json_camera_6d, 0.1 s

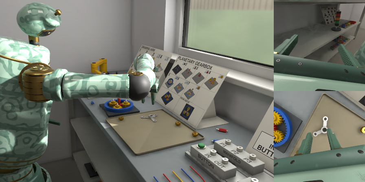R 55 48 1239, 11 80 59, 93 12 -34, 40. L -487 224 1480, 95 17 -28, -33 51 -80, 110. Base. Camera 1276, 1 -95 -30
{"right": {"position": [0.055, 0.048, 1.239], "rotation": [0.341, -0.594, 0.729, 0.933, 0.119, -0.339], "gripper": 0.040}, "left": {"position": [-0.487, 0.224, 1.480], "rotation": [-0.003, -0.844, -0.536, -0.326, 0.508, -0.798], "gripper": 0.110}, "base": [0.000, 0.000, 0.000]}

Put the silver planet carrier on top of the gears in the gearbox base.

{"right": {"position": [0.065, 0.067, 1.234], "rotation": [0.325, -0.595, 0.735, 0.939, 0.115, -0.323], "gripper": 0.040}, "left": {"position": [-0.487, 0.224, 1.480], "rotation": [-0.003, -0.844, -0.536, -0.325, 0.507, -0.798], "gripper": 0.110}, "base": [0.000, 0.000, 0.000]}
